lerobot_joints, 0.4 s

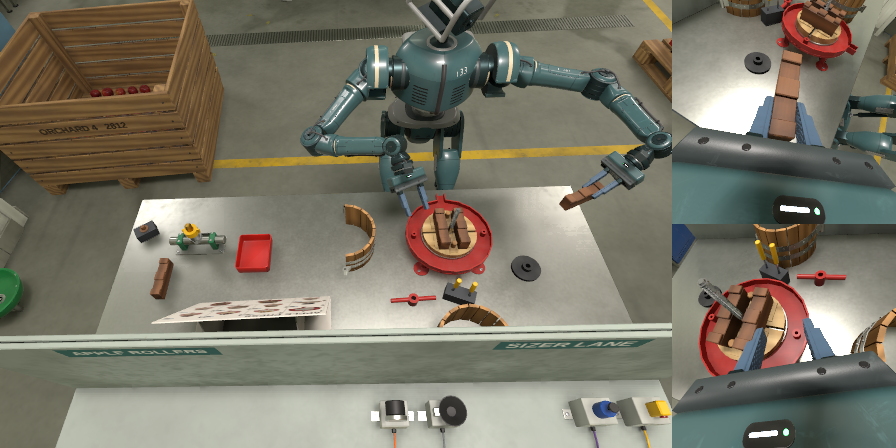R joints 60 43 -59 120 -140 70 45, 531 -98 165, 71 33 -62, 42 -91 0, 52. L joints 65 81 -63 73 139 -78 101, 480 440 182, 34 -75 -57, -91 -41 0, 30. Torso joints 338. Base. Camera 1207 -295 1116, -55 -5 -84, -2 100 -5
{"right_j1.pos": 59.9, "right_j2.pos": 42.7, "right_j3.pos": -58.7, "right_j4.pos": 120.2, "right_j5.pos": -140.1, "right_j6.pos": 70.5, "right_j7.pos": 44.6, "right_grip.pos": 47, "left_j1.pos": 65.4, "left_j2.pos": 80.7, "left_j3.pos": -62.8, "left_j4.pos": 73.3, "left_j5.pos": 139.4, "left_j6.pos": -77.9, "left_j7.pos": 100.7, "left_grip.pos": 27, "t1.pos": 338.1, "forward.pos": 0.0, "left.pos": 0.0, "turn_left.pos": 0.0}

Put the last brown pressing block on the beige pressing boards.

{"right_j1.pos": 59.9, "right_j2.pos": 42.7, "right_j3.pos": -58.7, "right_j4.pos": 120.2, "right_j5.pos": -140.1, "right_j6.pos": 70.4, "right_j7.pos": 44.6, "right_grip.pos": 47, "left_j1.pos": 65.4, "left_j2.pos": 80.7, "left_j3.pos": -62.8, "left_j4.pos": 73.3, "left_j5.pos": 139.4, "left_j6.pos": -77.9, "left_j7.pos": 100.6, "left_grip.pos": 0, "t1.pos": 338.1, "forward.pos": 23.7, "left.pos": -69.5, "turn_left.pos": 6.1}
